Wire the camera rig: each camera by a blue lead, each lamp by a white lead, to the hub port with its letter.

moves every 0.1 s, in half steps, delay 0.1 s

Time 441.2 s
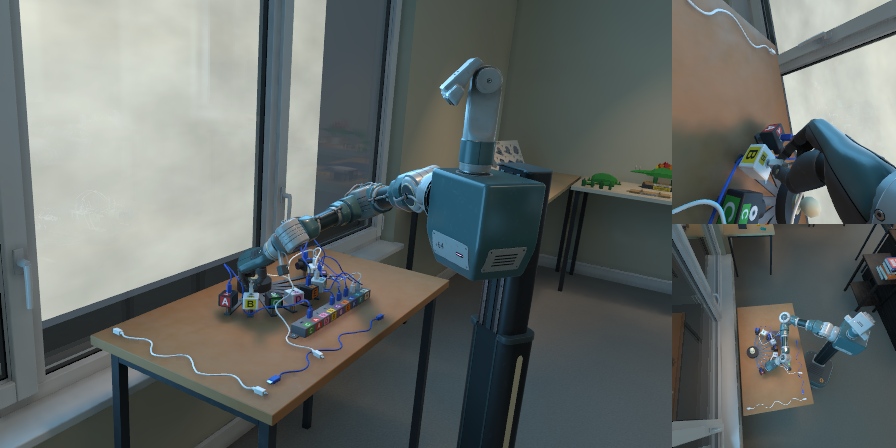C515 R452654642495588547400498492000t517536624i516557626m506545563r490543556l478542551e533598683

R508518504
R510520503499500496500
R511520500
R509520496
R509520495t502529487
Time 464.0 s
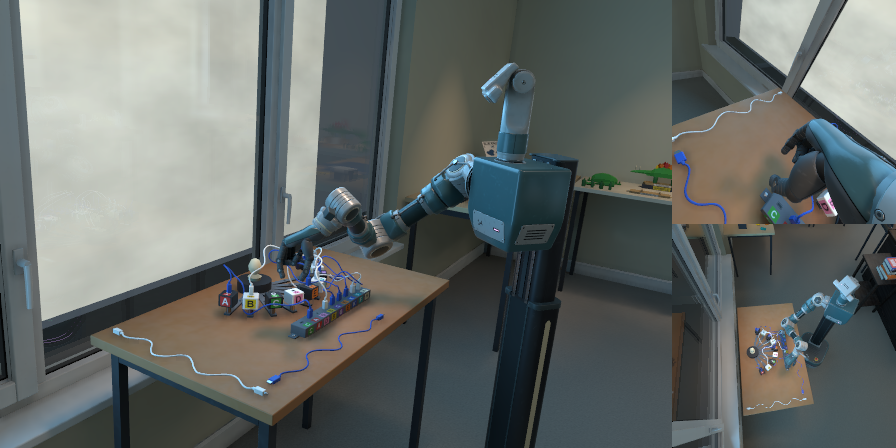C515 R483631605492596472402497518021t515522624i515572625m507543574r490540566l479539559e540626683

R528518398463528510500
R530532403464528511500
R527548411464530513500e549542448
R517572421465530515500e540530470
R507590433466528517500e544530479
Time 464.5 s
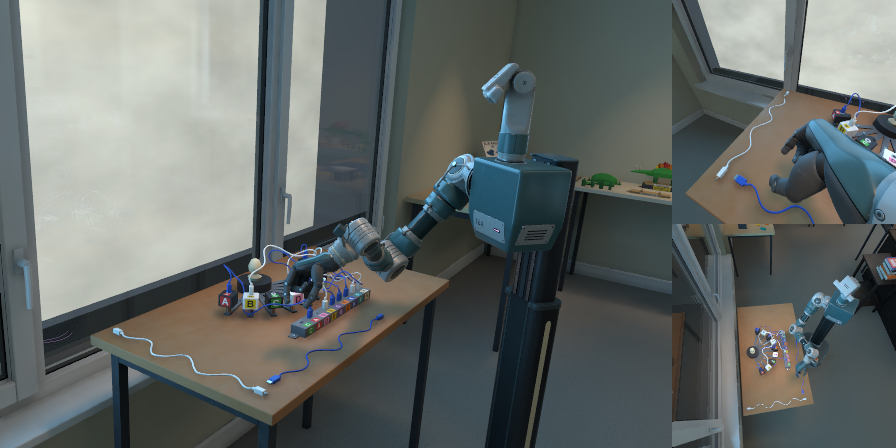C515 R489639579473580447410499544021t515522624i515572625m507543574r490540566l479539559e550637664

R500598453472522517500e547532482
R500598470481516513500e543528484
R498580484490510508500e528516489
R496558491
R496530495
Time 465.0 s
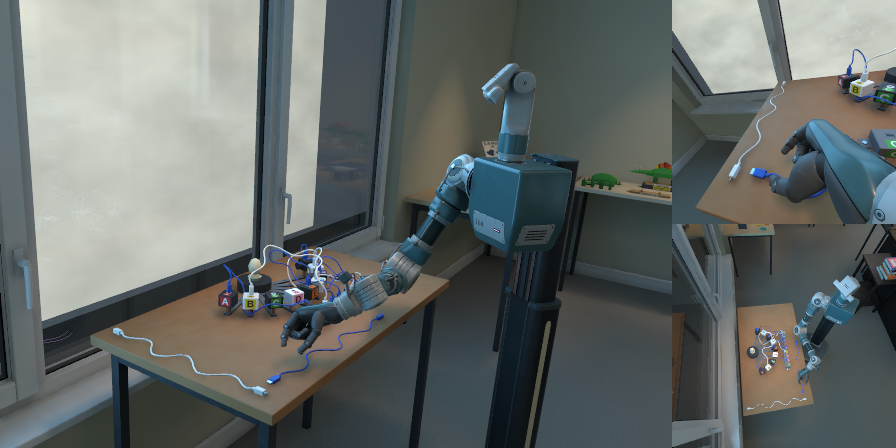C515 R487662569457566438418500557021t515522624i515572625m507543574r490540566l479539559e560644660

hold
R504500499
hold
R501500497
R489506481501500502500
R477514462501500504500
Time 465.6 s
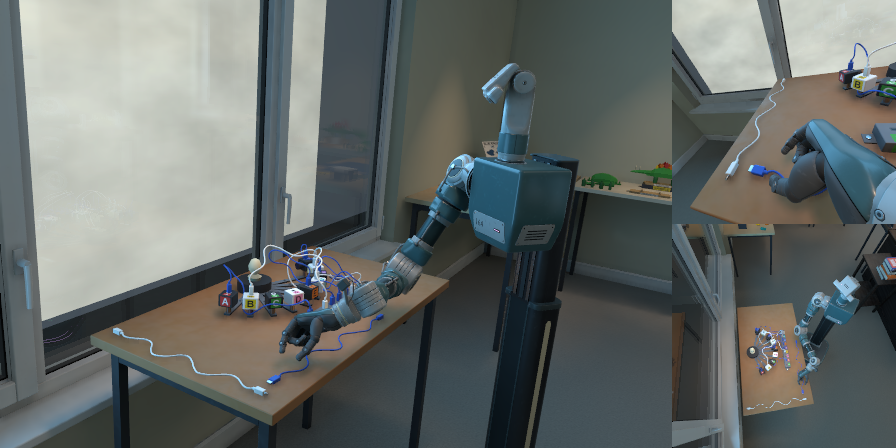C515 R487665568457566439418500557021t515522624i515572625m507543574r490540566l479539559e561644659

R474524454502500506500
R478526459504500505500
R486526473504502505500
R493522488
R499520496501500502500
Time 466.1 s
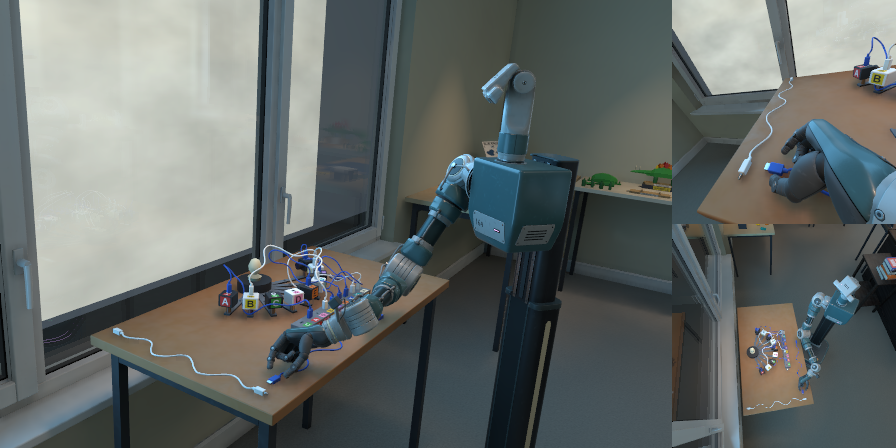C515 R481671558454566441419495558021t515522624i515572625m507543574r490540566l479539559e559641648

R502516499
R502514499
R502512499
Ri500499500
Rt497500500
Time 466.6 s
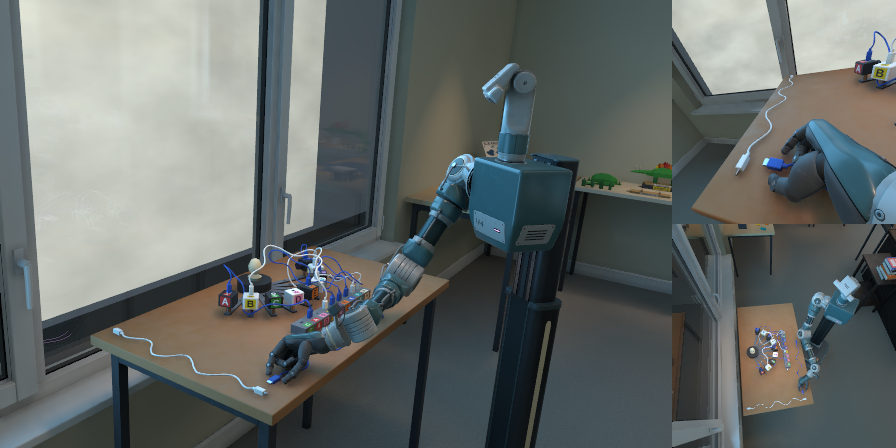C515 R480675558454565440418495557020t518523624i515572625m507543574r490540566l479539559e560641647

Rt496500500
Rt495500500
Rt496501500i501497500
Rt497504500i501495500
Ri500495500
Rt497504500i500496500
Rt497504500i500496500
Rt497504500i500495500
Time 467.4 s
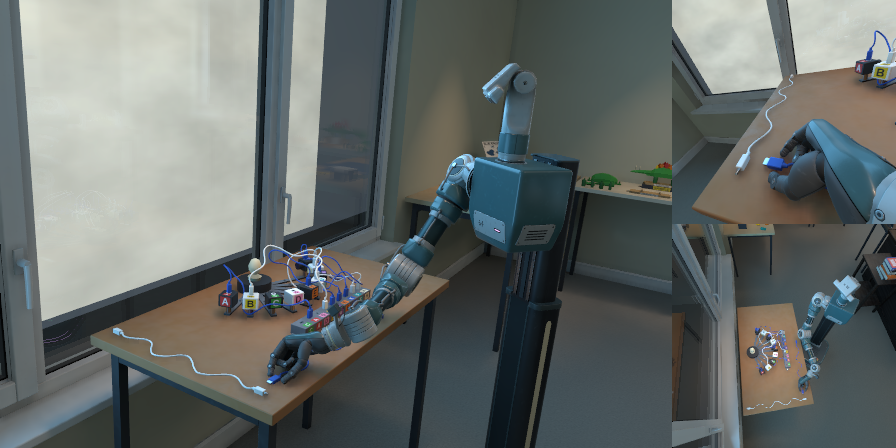C515 R481675558454565440418495557015t518525624i515567625m507543574r490540566l479539559e560641647

Rt497505500i500495500
Rt496505500i500495500
Rt496505500i500495500
Rt496506500i500495500
Rt496504499i500498500
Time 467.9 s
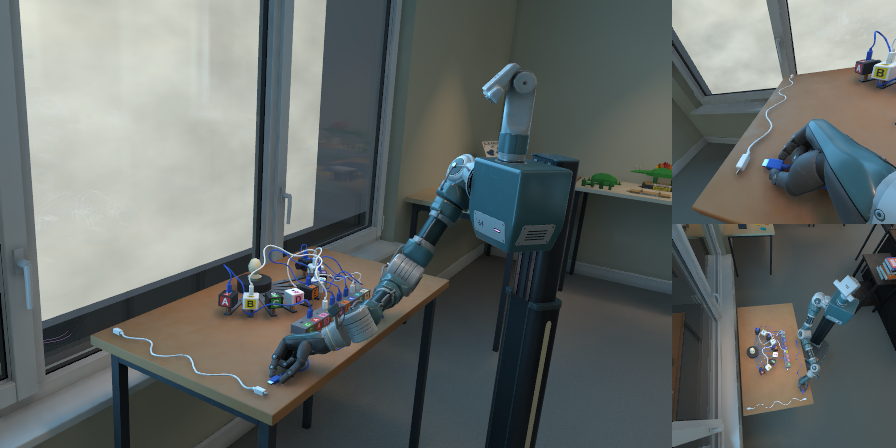C515 R480675558454565440418495557007t519530625i515560626m507543574r490540566l479539559e560641646

Rt498511497i502491497m500500499r500500499
Rt498520493i503481492m500500497r500500497l500500498
Rt500526489i505475488
Rm500500497r500500497l501500497
R503506501t499526490i505475489m500500497r500500497
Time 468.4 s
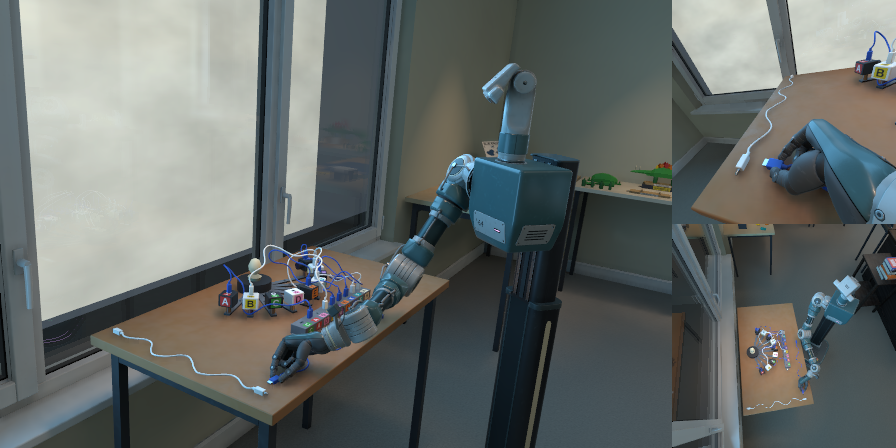C515 R480675558454565440418495557004t519532625i516558625m507543571r490540564l479539558e560641646

R504508500m500500497l501501498
Rm500500497r500500497l500500498
hold
R503510501m500500497r500500497l500500498
hold
Rm500500497r500501498l500501498
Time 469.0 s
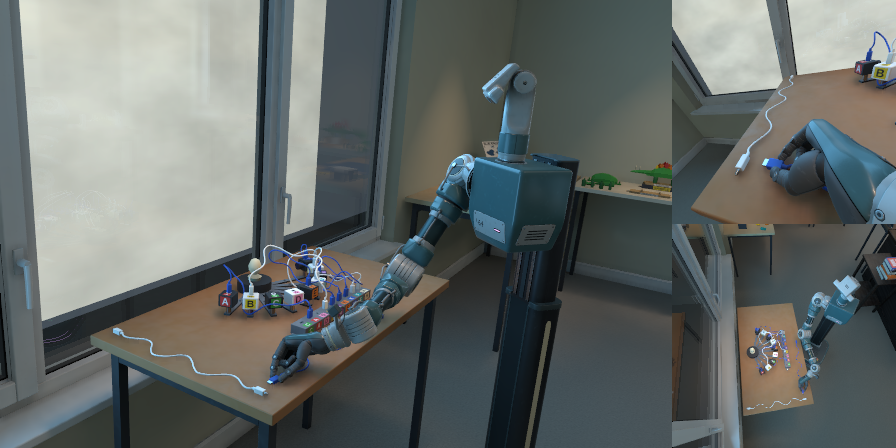C515 R480675558453565440418494557004t519532624i516558625m507544566r490540559l479539553e560641646

hold
hold
R502486499m500501498r499501499l500501499e493496503
R502460499501500497500e486494507
R498420501507492495500t500523492i504478491l500501499e475486514
R495400504514484491500t500515495i503485494r500501499l500501499e461478517
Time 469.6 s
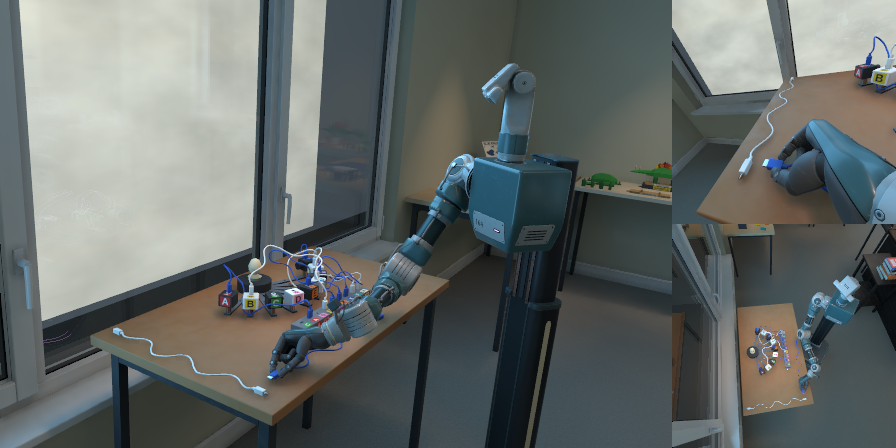C515 R480670558455566440418495557004t517532624i516558626m507545563r490541557l478541551e559640647

R489388506520474486500t500513496i503486495e446464516
R489390504528466483500t500512496i502487495r500502499e436452511
R499404503532462484500t500515495i501485494e437448504
R511424500533462486500t500514496i501486495e446450499
R525442497534462487500t500513497i501488496e457454495
